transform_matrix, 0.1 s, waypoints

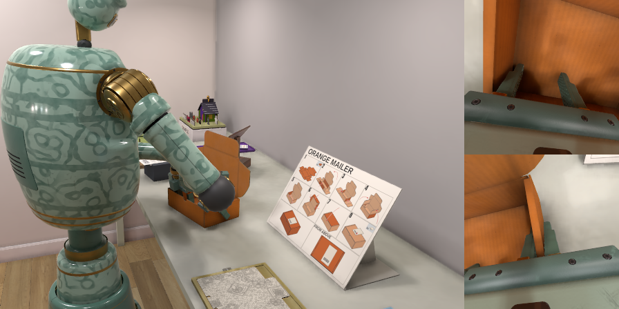R 432 -140 826, 62 -3 -79, -5 -100 0, 9. L 395 33 816, 18 -1 -98, -4 -100 0, 60. Base. Camera -445 -1137 1456, 64 71 -30, 75 -67 3
right matrix: 0.785 -0.048 0.617 0.432 -0.038 -0.999 -0.028 -0.140 0.618 -0.001 -0.786 0.826; gripper: 0.009
left matrix: 0.983 -0.044 0.181 0.395 -0.043 -0.999 -0.009 0.033 0.181 0.001 -0.983 0.816; gripper: 0.060
base: 0.000 0.000 0.000

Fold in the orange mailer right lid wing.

right matrix: 0.784 -0.050 0.618 0.434 -0.043 -0.999 -0.026 -0.141 0.619 -0.006 -0.786 0.808; gripper: 0.013
left matrix: 0.983 -0.045 0.176 0.394 -0.045 -0.999 -0.007 0.032 0.176 -0.001 -0.984 0.808
base: 0.000 0.000 0.001
